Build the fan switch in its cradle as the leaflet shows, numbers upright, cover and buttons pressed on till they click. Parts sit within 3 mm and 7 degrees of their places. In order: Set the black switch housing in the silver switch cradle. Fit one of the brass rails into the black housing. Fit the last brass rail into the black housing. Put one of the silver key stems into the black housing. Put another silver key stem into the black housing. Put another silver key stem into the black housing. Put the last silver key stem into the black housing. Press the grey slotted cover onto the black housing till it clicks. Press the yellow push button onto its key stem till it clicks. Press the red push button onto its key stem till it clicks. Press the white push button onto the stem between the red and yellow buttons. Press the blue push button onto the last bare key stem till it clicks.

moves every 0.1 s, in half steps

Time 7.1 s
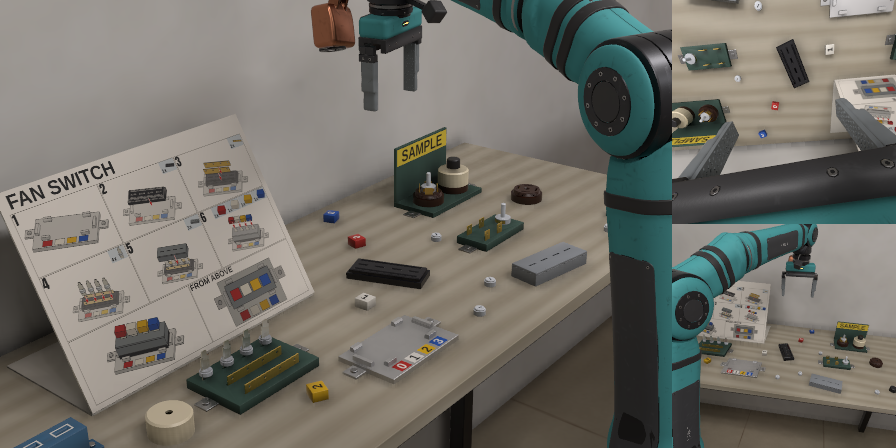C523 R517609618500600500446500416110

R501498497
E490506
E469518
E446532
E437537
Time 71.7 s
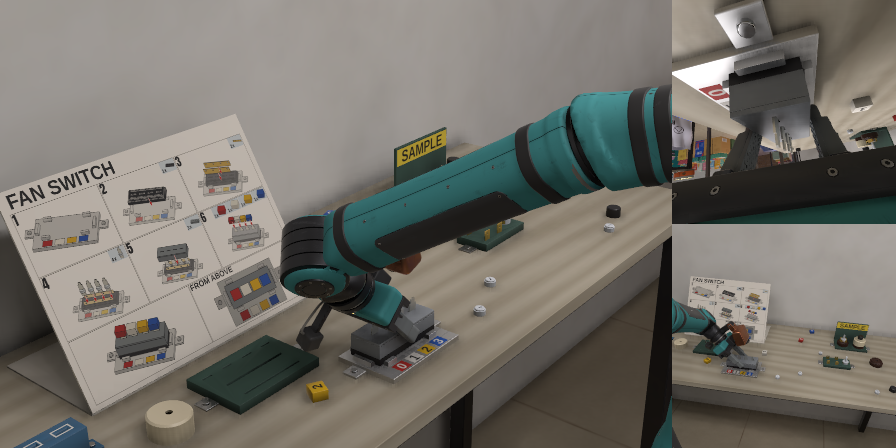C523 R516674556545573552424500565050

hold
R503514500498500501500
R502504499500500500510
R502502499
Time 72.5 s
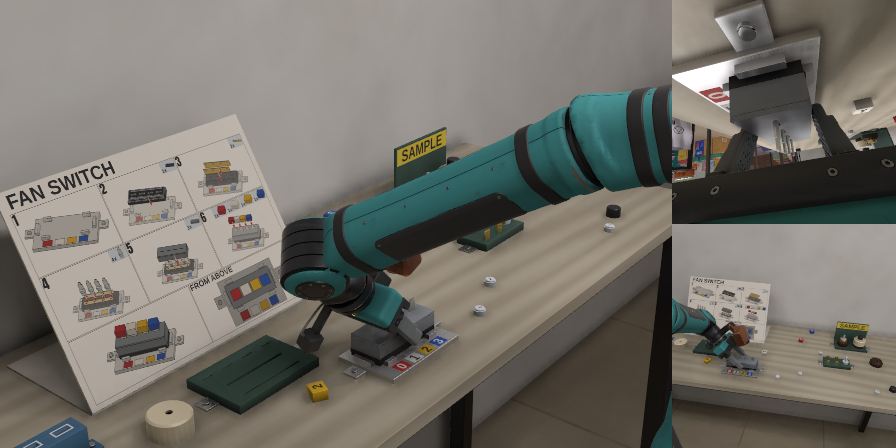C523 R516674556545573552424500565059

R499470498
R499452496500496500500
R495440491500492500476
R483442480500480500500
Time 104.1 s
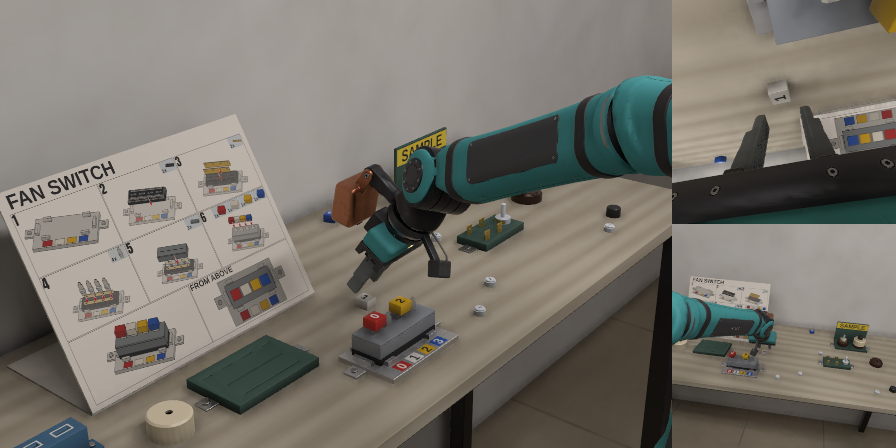C523 R504671587455582536438500422036

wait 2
R500508497
R502518499499500498500
R502532499
R502538499
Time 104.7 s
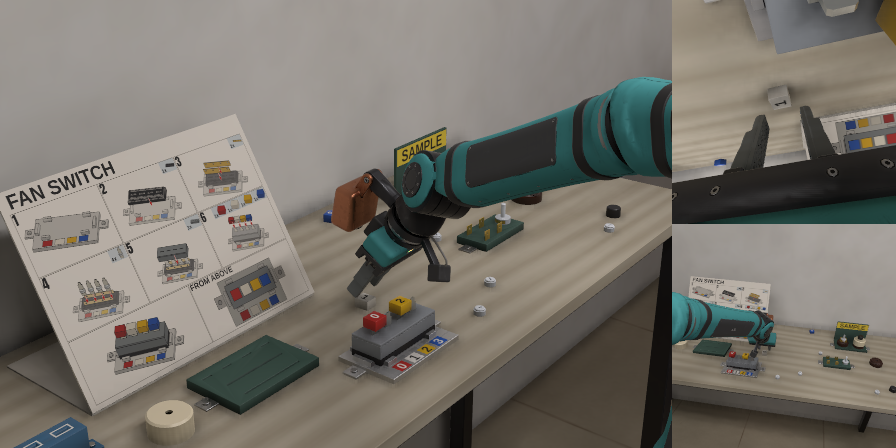C523 R504673587455582535438500422036

R502534499
R502524499
R502514499
hold
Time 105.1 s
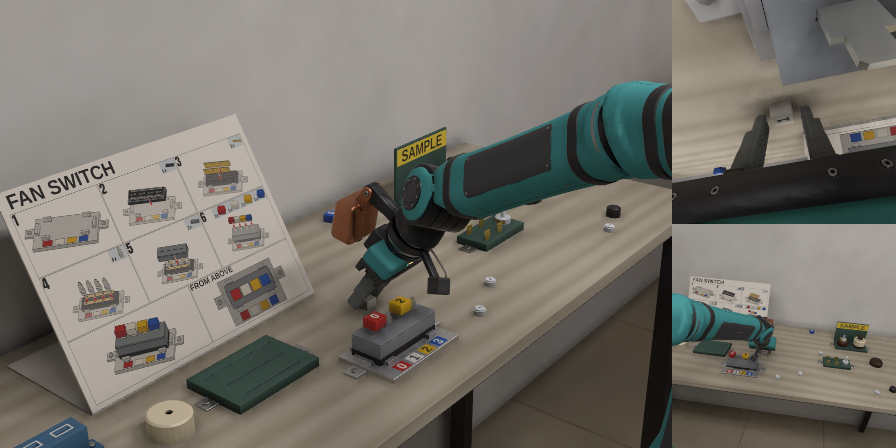C523 R504678587455582535438500422036

hold
R502498499500500500464
hold
hold
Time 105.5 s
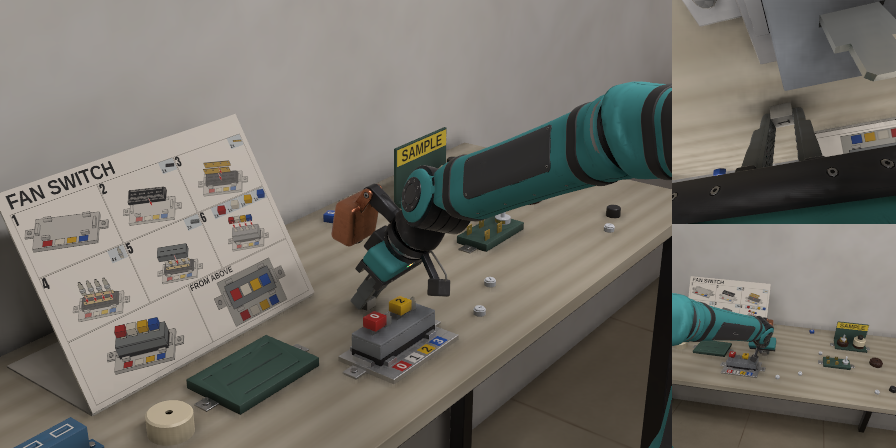C523 R505678587455582535438500422021

hold
R500494497
R500478497
R500456497501498502500
R502422493501494502500
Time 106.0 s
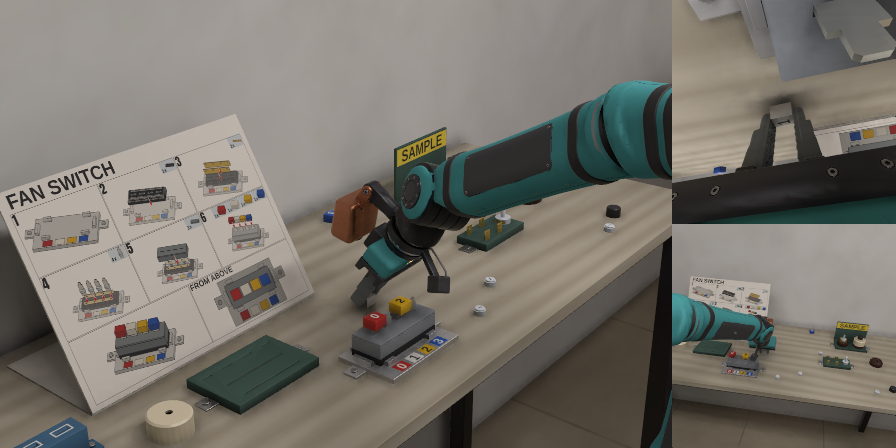C523 R504676587455582535438500422021

R504400489500486500500
R507398479500474500500
R507414470500460500500
R510444461500450500500
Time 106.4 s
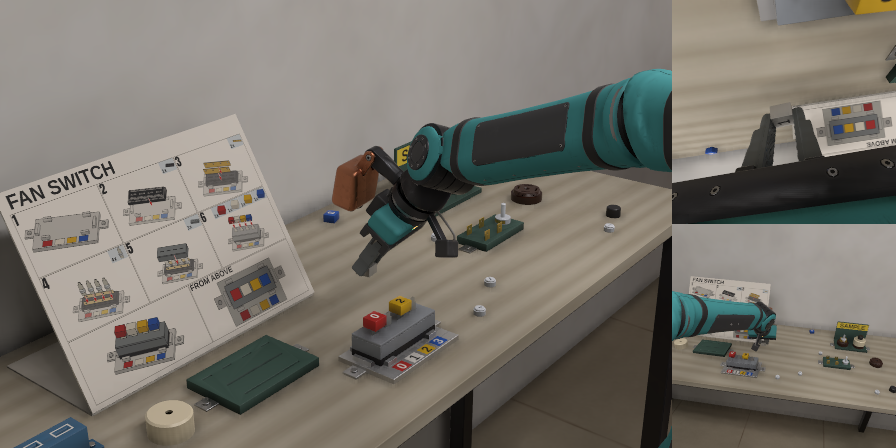C523 R505662585452582530447500415021

R509468459500446500500
R511484458500444500500
R512494458500444500500
R512496457501444502500
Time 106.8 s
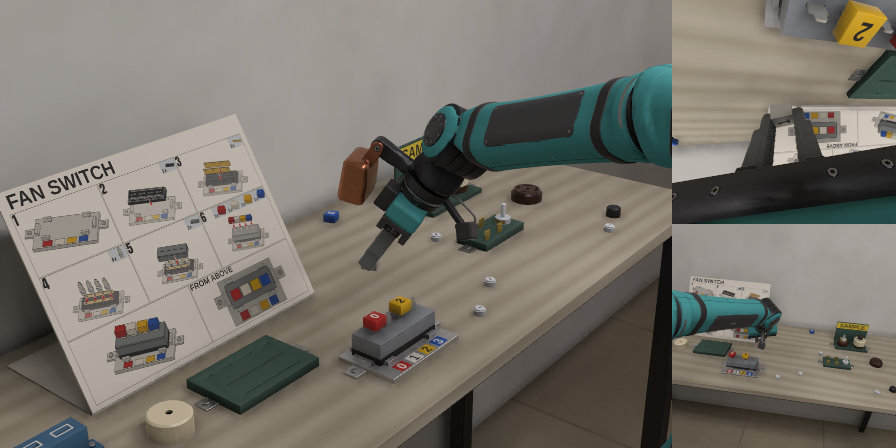C523 R507658579446582516473500404021

R513498457499444502500
R512498457498444500500
R512498456498444500500
R514498457500444500500
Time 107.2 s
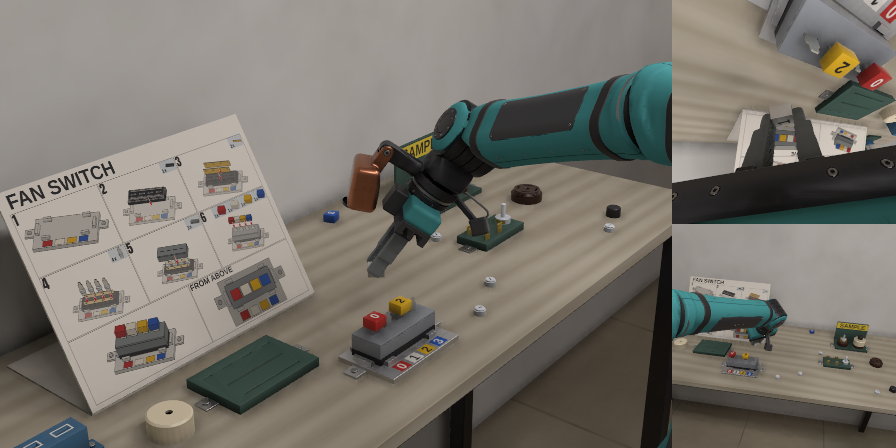C523 R508658572443582499502500400021

R515498456500444500500
R514498457500444500500
R513498458498444500500
R515498456498444500500
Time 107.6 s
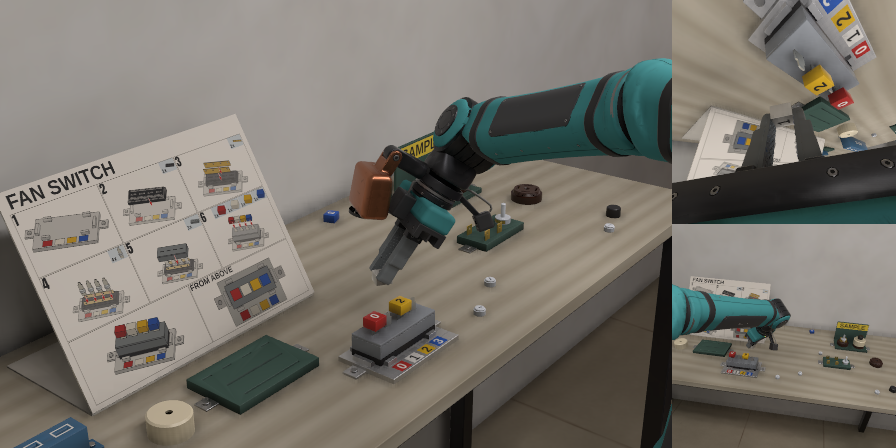C523 R510658566446582483531501405021

R514498456498444499500
R516498457500444500500
R514498458500444500500
R514500460500448500500
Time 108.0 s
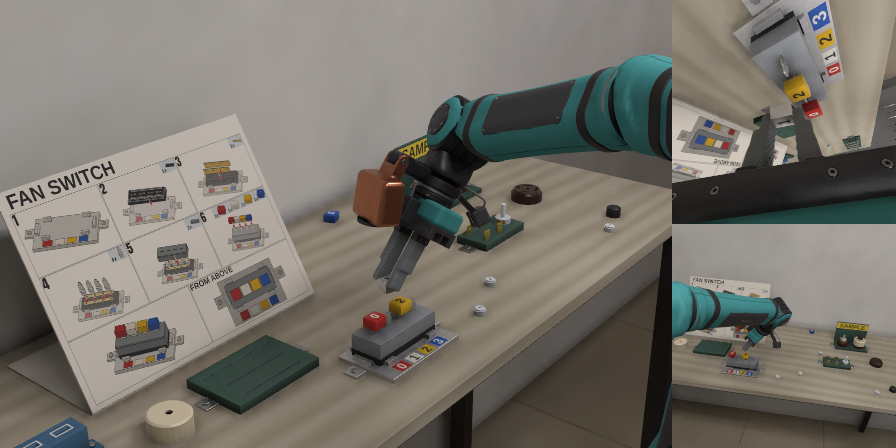C523 R512658560453582468557500418021

R513500463498452499500
R511506470498464499500
R509510478500474500500
R506510489500484500500
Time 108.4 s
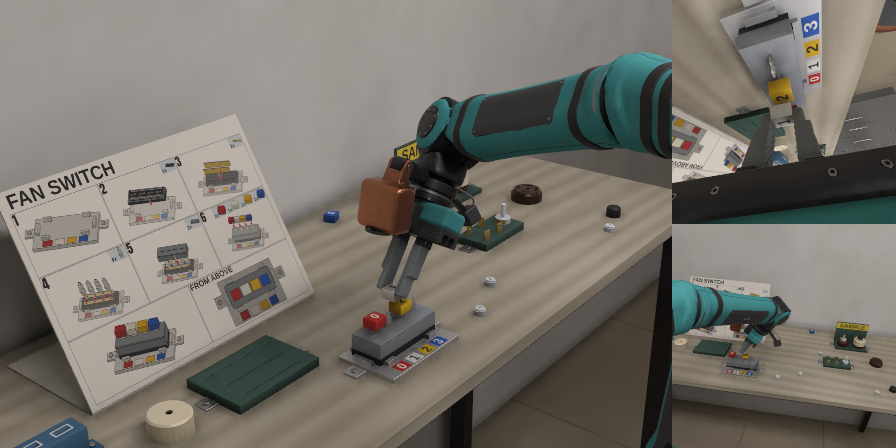C523 R514659555461582459572500431021

R505506493
hold
hold
hold
R494500490
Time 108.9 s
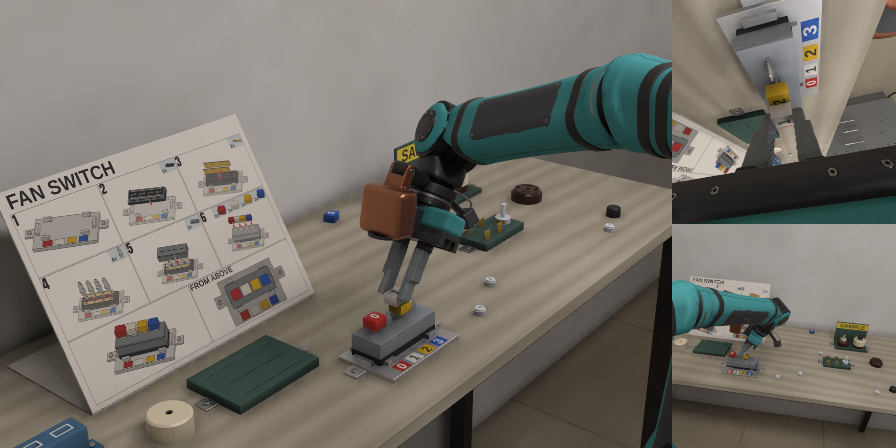C523 R514660554463582457576500435021

R487502482
R483504477502500499500
R485506479
R491508487
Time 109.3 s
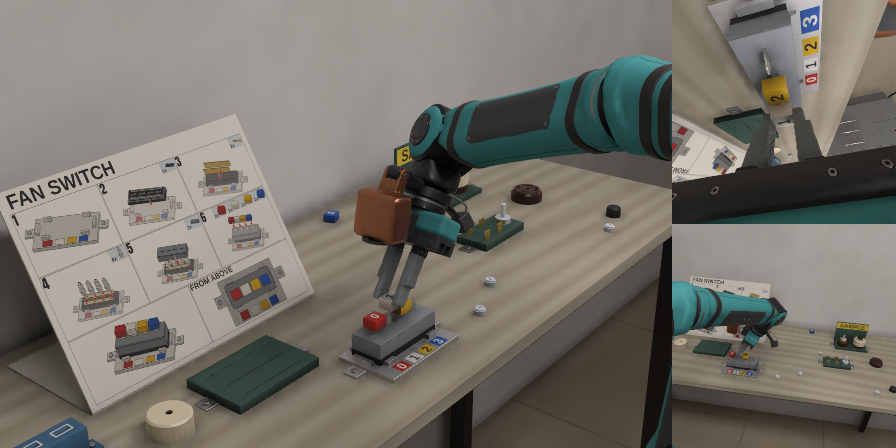C523 R513661552463582457576500435021

R495510494
R499514496
R500516497
R500522497
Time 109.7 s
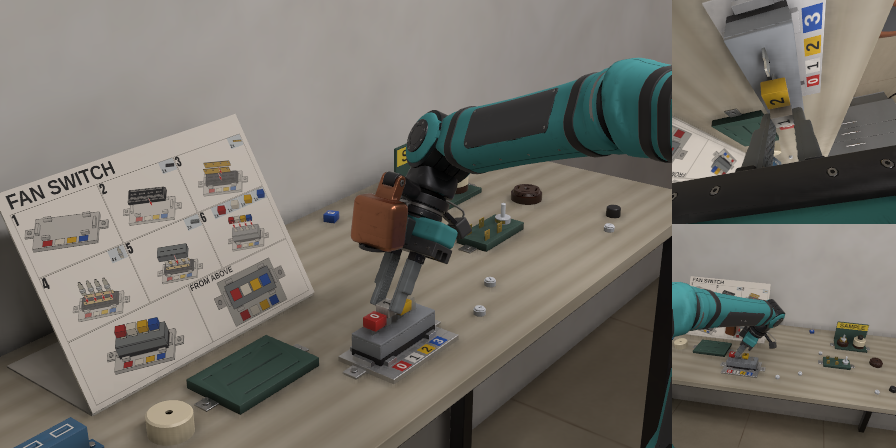C523 R512663551464583457576500435021

R500526497502500499500
R499530496
R499532496503500497500
R496532495
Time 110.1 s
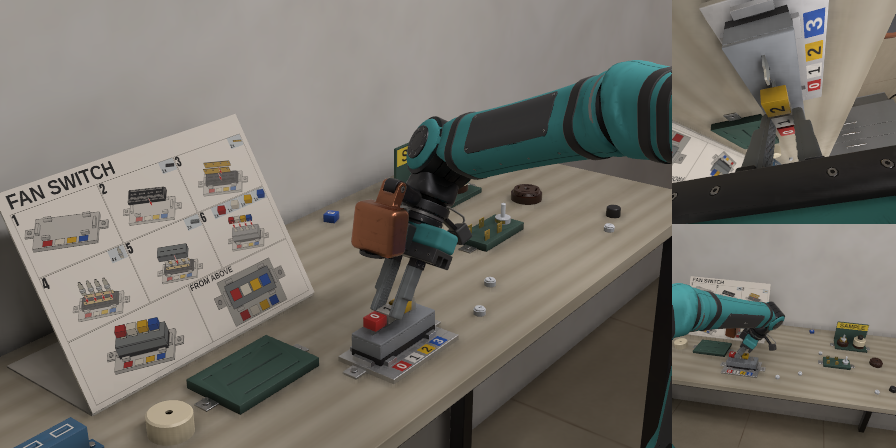C523 R512665551463583457576500435021

R496532495
hold
hold
R499516496502500499500
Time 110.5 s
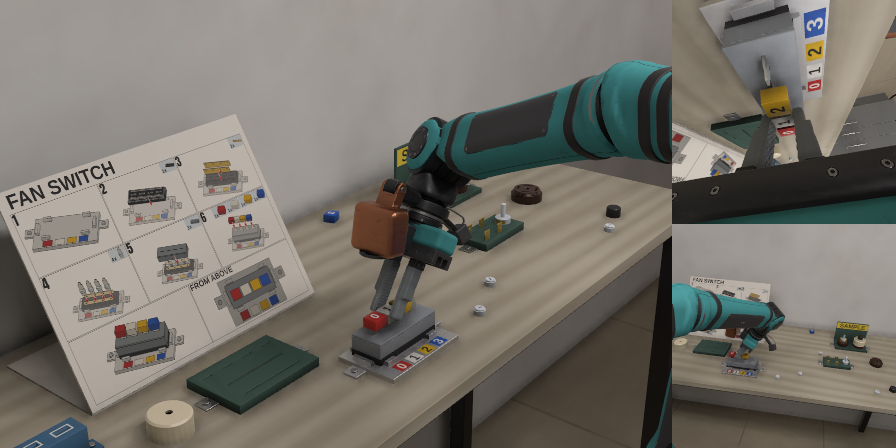C523 R512665551463583457576500435021

R500504497500500500510
R500502497
hold
hold
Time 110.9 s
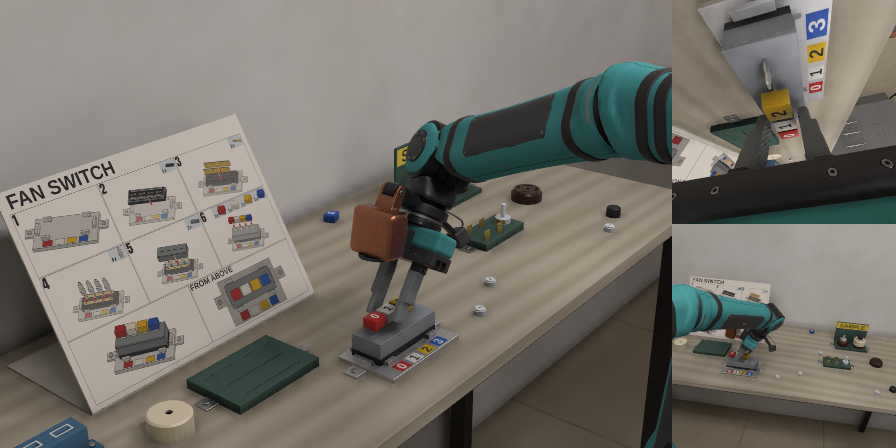C523 R511666551463582457576500435031

R504490499
R503482500
R500468503
R497454518500506500500
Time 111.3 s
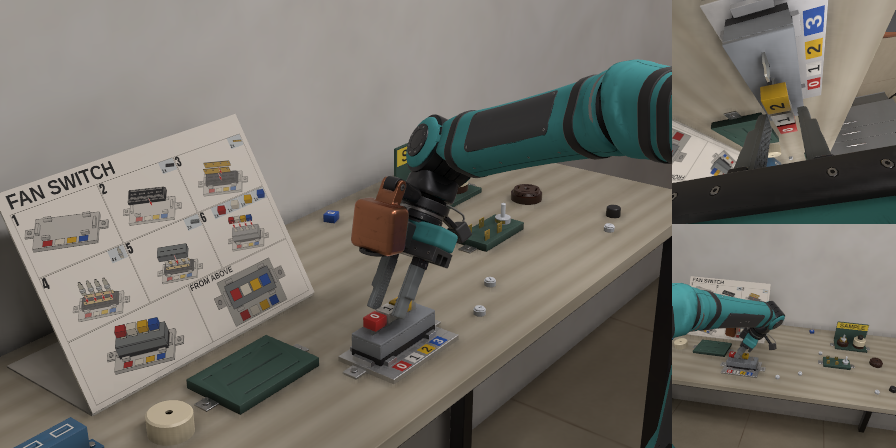C523 R512664551463583457576500435031

R494448542498514501507
R487456580497524503500
R479470612496534504500
R475484639496542504500
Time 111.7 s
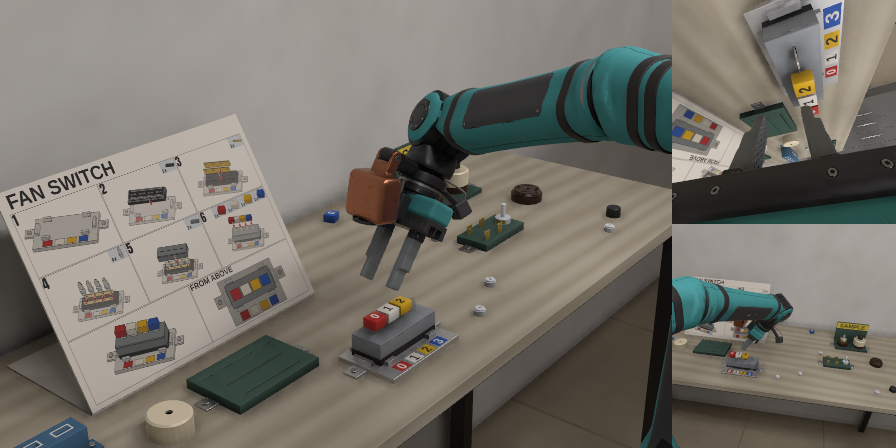C523 R510658560458582460569500428038

R474492650497546506500
R473496657498548506500
R473498658498550506500
R473498660498550506500
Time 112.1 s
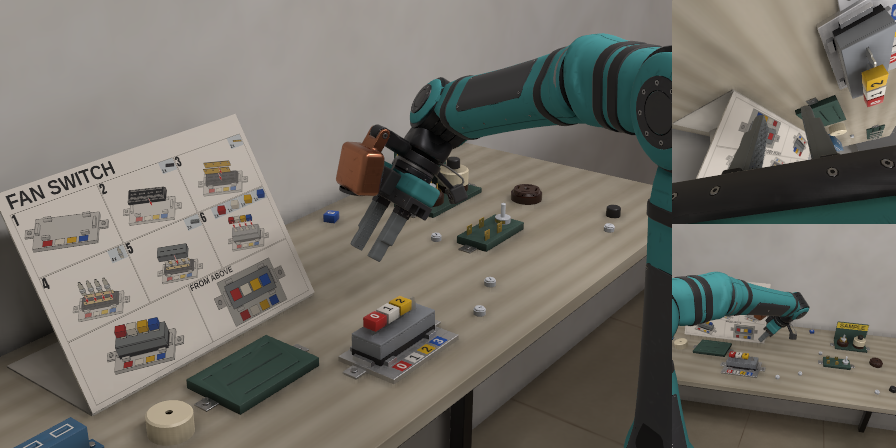C523 R505657587447580471547499412038

R472498660499550506500
R473498658499550506500
R472498660500550506500
R472498660500550506500
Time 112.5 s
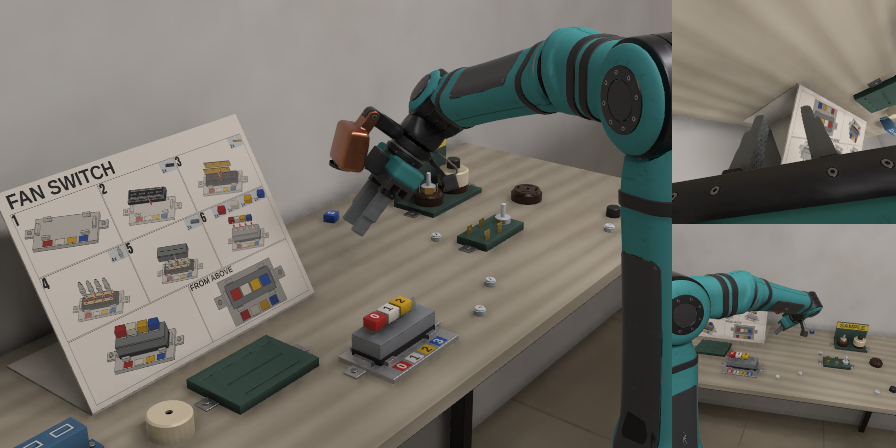C523 R501657611439578485523499403038

R473496660500550506500
R473496660501550506500
R473496660503550508500
R474496660503550508500
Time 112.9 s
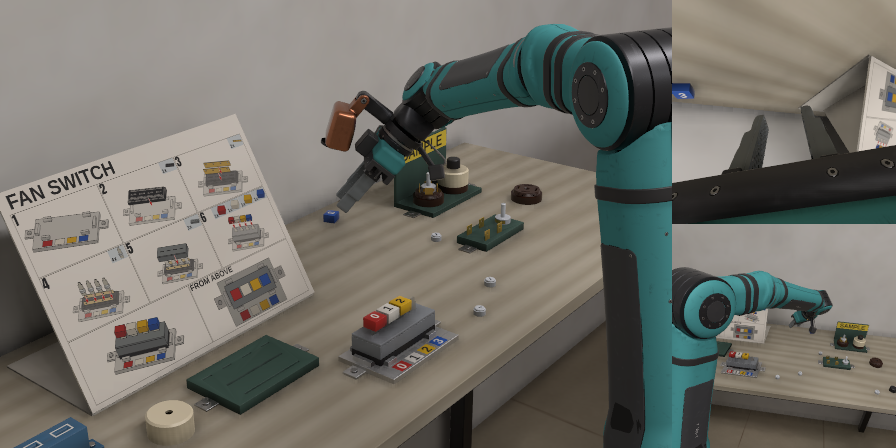C523 R497657636434575501498499400038

R474498660504550508500
R474504660502550508500
R474514654503548506500
R477538628503540506500
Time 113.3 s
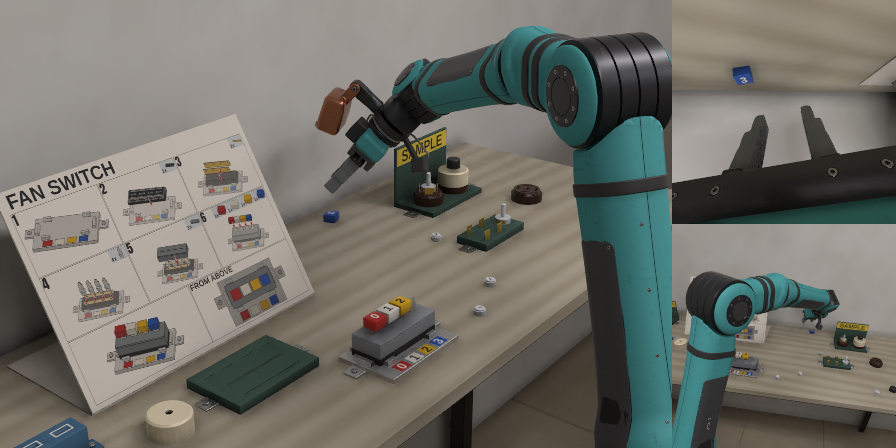C523 R493658660434573518473499404038

R483560597503532503500
R489568558503520503500
R495562529
R498542511
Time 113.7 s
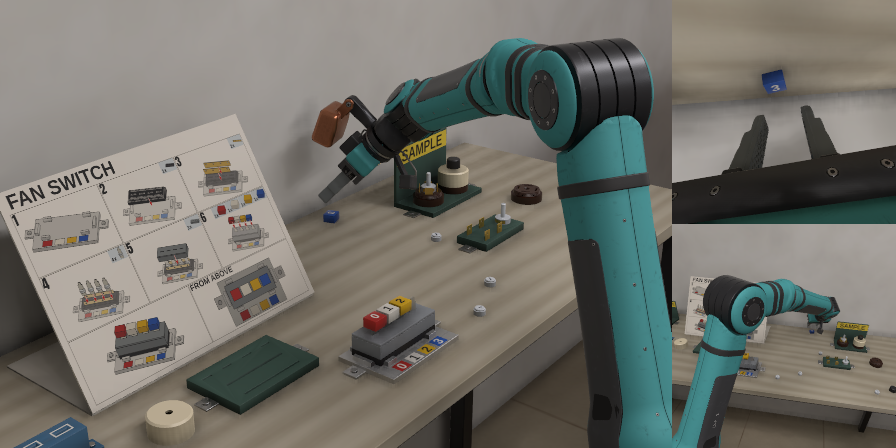C523 R491668670436572525463499407038

R501522502
hold
hold
hold
hold
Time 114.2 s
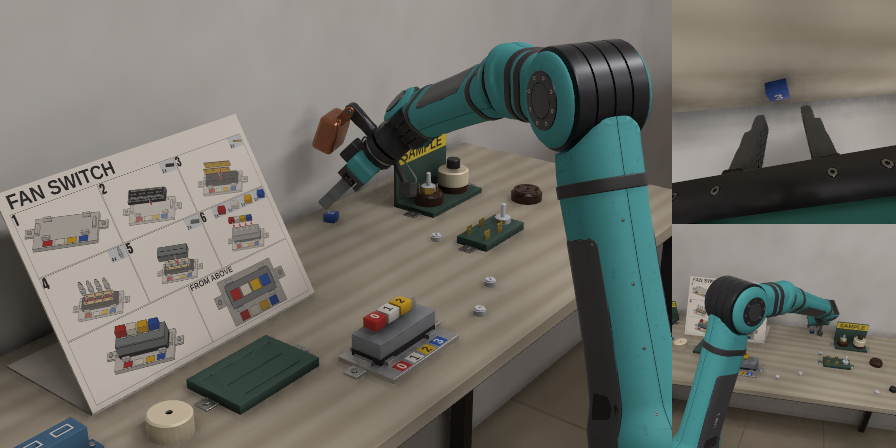C523 R491670670436572526462500407038

R499506498
R499516498
R499530498
R499536498
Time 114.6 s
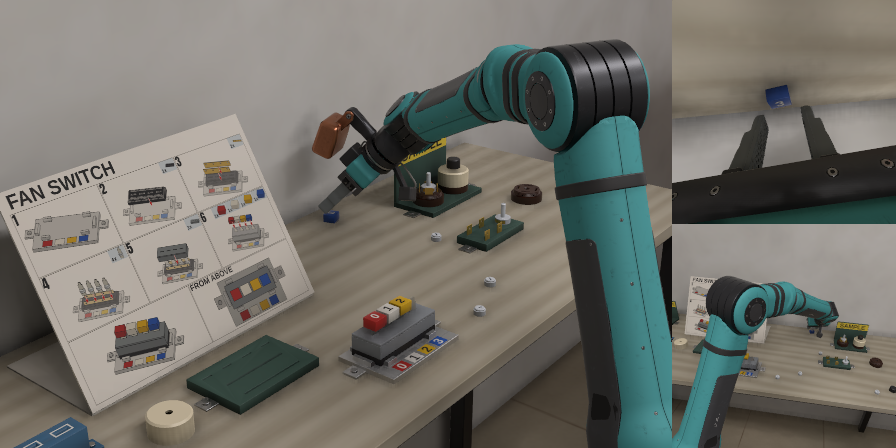C523 R491673670436572526462500407038

R500532496
R500524496
hold
R501504497502500499500
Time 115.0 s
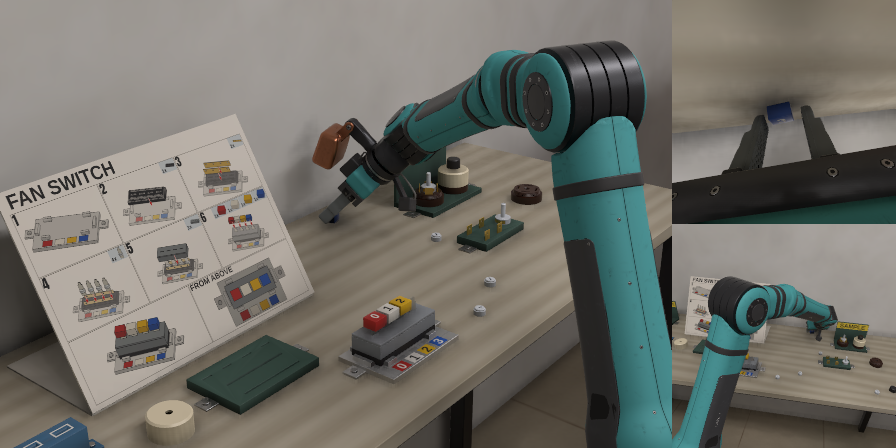C523 R491677670436572526462500407038

hold
R499496498502500499462
hold
hold
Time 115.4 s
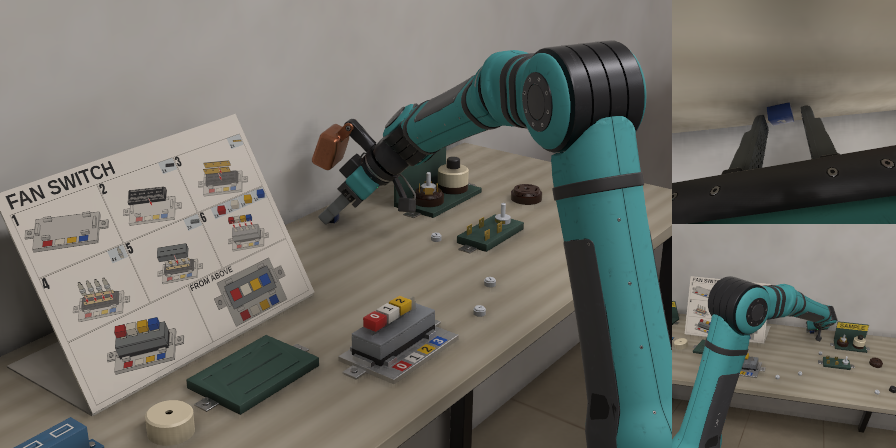C523 R491678670436572526462500407038

hold
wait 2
R501494497
R501480497
R501460497500502500500
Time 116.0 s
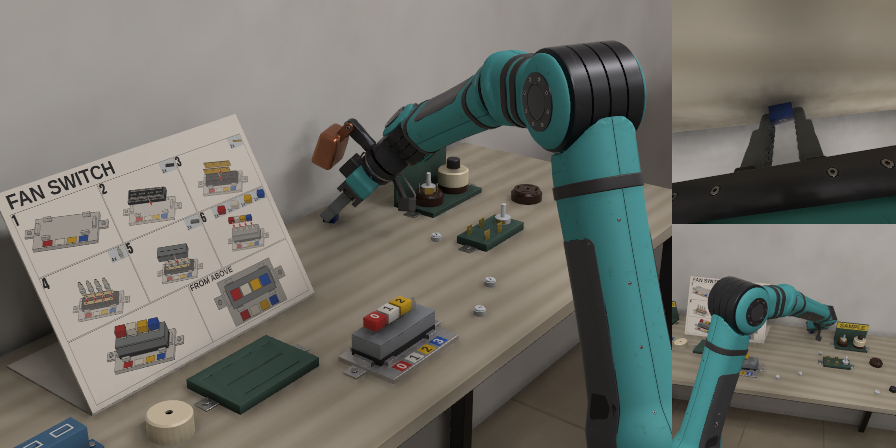C523 R491677670436572526462500407023

R500432489500508500500
R497414482500516500500
R492418466500528500500
R491436454500538500500
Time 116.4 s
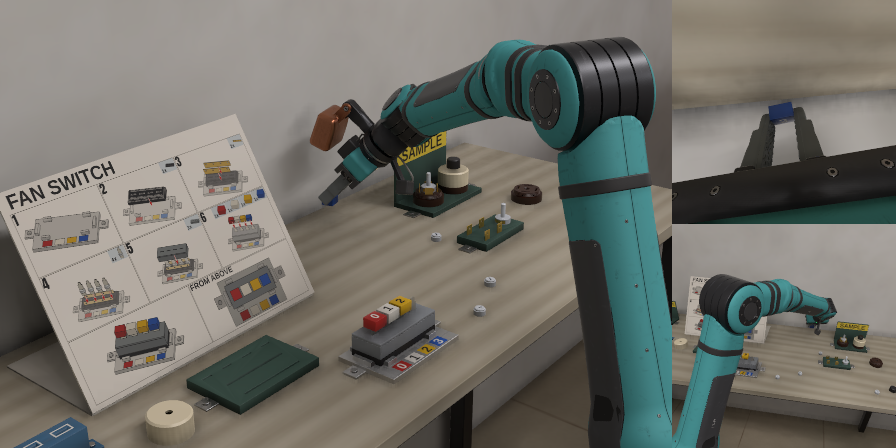C523 R491668669437572529458500409023

R488462443500546500500
R488478440500550500500
R488490439500550500500
R487494438500550500500
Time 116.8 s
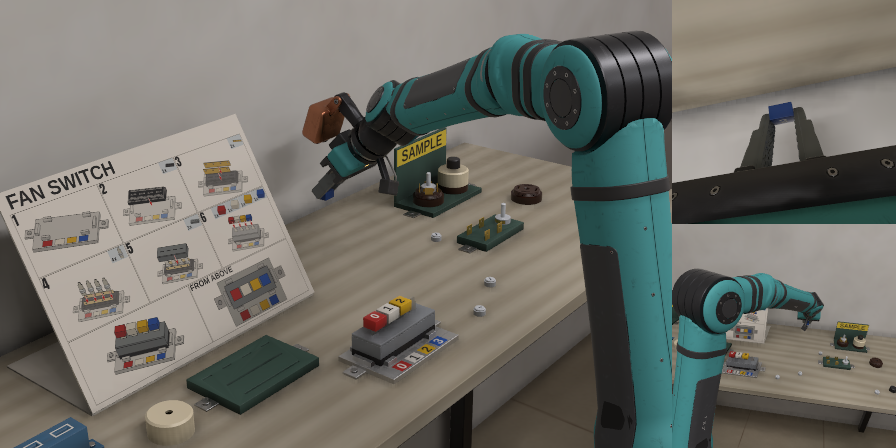C523 R489663660447572544436500424023

R485496439503550500500
R487496440503550500500
R488506442501548501500
R488516444500546500500
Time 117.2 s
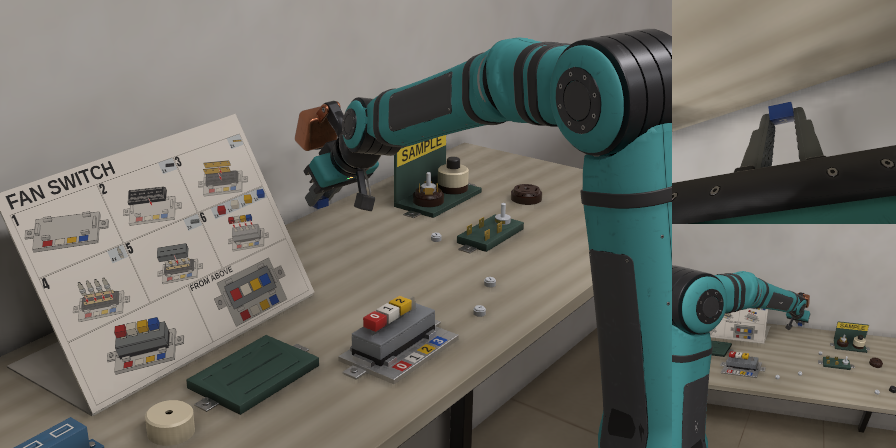C523 R487663651461572557418500443023

R490538451500540500500
R492562460502532501500
R495572472502522501500
R497570483
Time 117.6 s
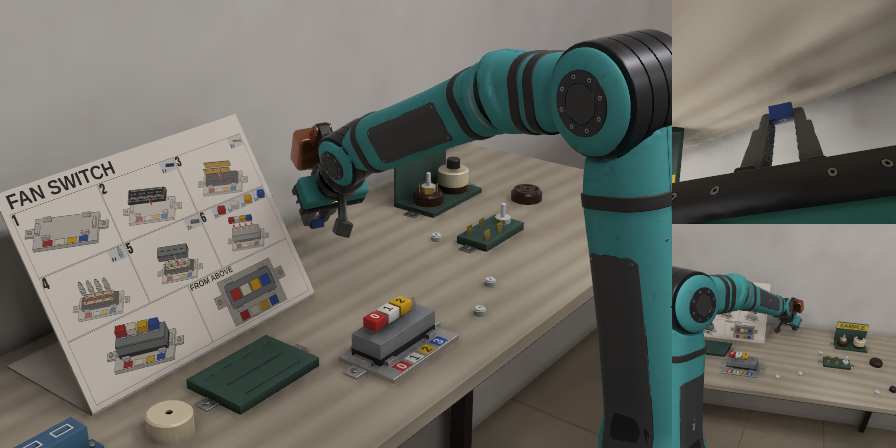C523 R485669645471572563409500458023

R500552491
hold
hold
hold
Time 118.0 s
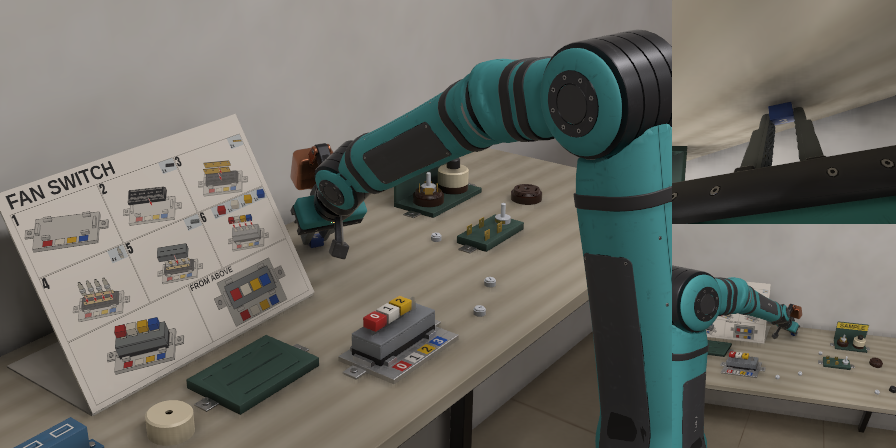C523 R485677644473572564408500461023

hold
R501498498500502500513
hold
hold
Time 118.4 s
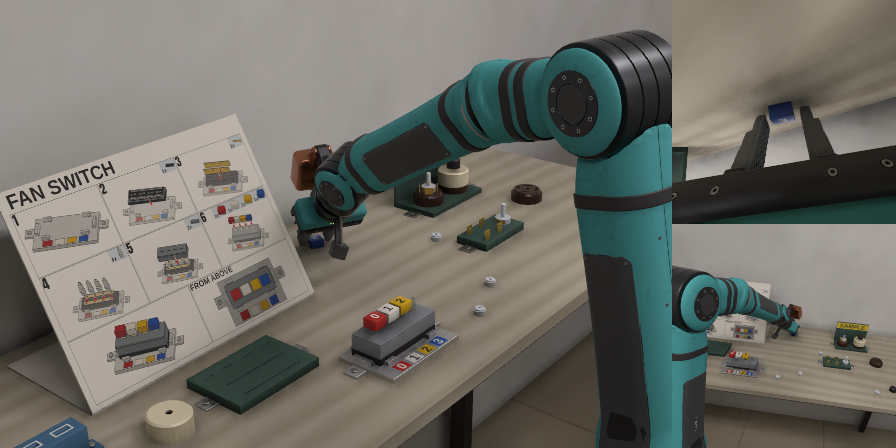C523 R485677644473572564408500462036

R501496498500500500500
hold
R501488498
R501474498
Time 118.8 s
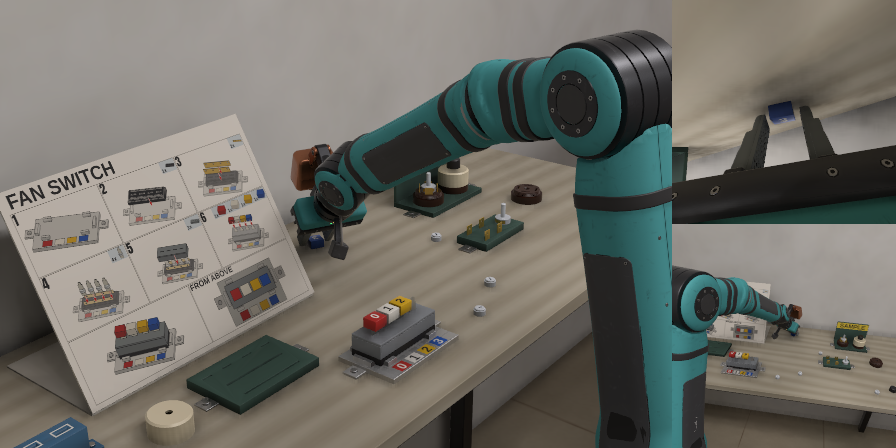C523 R485677644473572564408500462036

R501452498500498500500
R501430498500494500500
R499424497500484500500
R499430497500470500500
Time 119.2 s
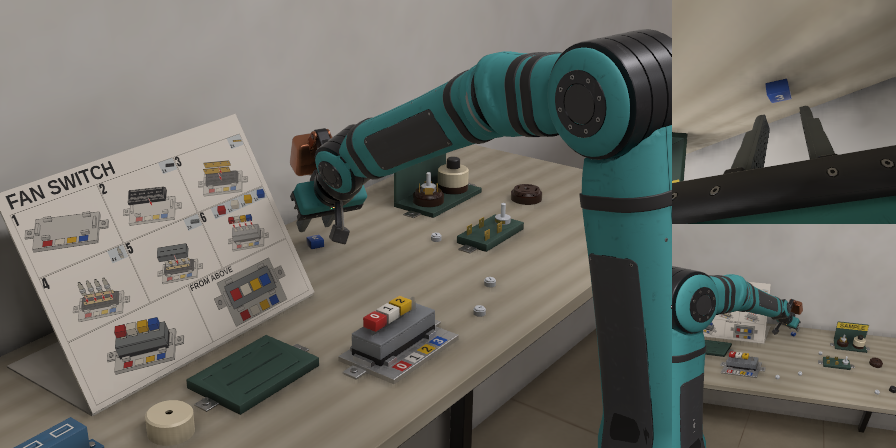C523 R485669644472572563409500459036

R499448497500460500500
R499466497502452501500
R497482496502450501500
R498490496502448501500
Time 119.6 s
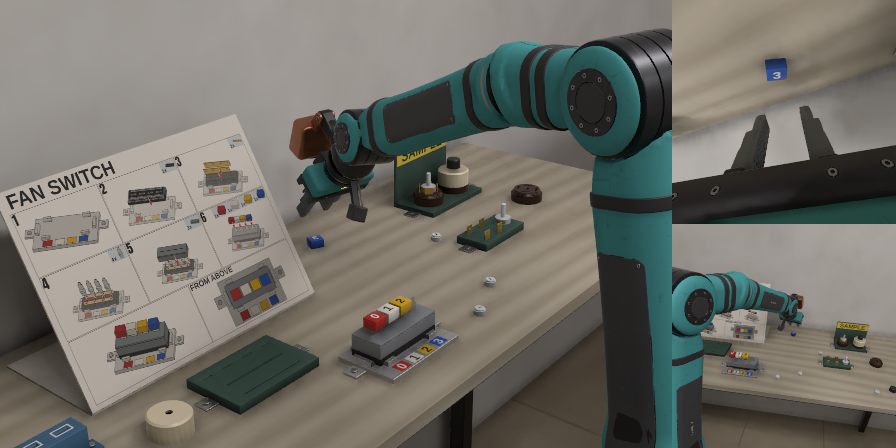C523 R485663644459572556420500440036

R495494496500446503500
R495494496500446503500
R496494496500444503500
R497494497501446501500
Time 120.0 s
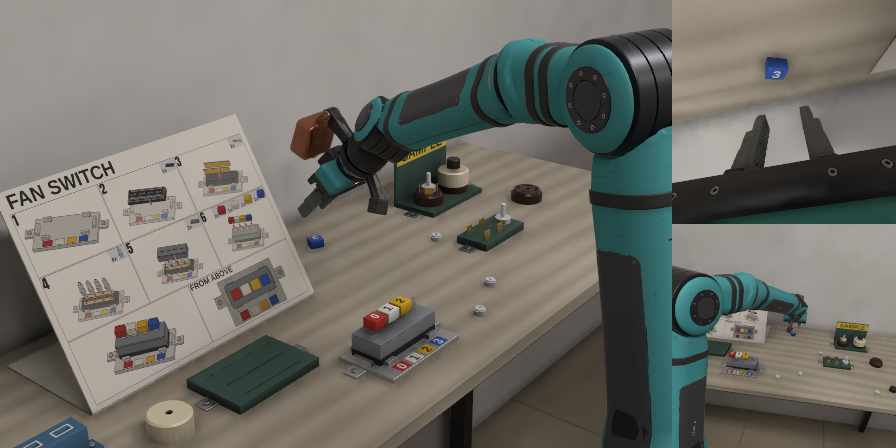C523 R484663644447572544436500423036

R498494494501446502500
R499496496501446502500
R497496495501446502500
R500496496501446502500
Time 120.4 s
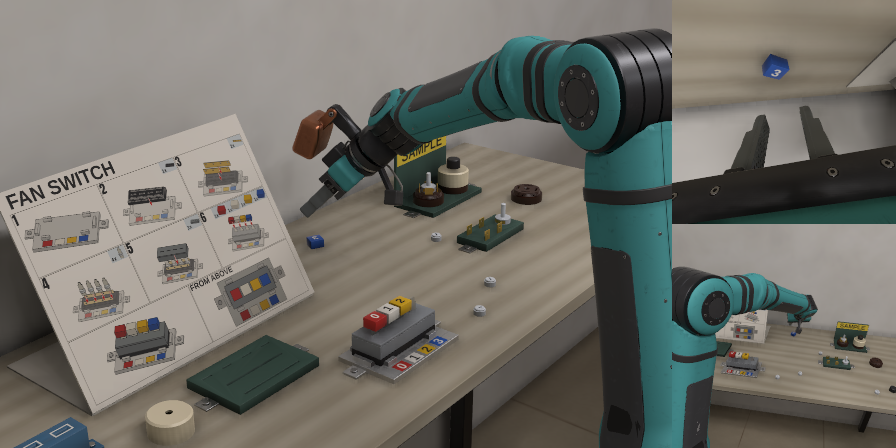C523 R484663643435572525464500407036

R500496494501446502500
R500498494501446502500
R501496496500446502500
R499498496500446500500
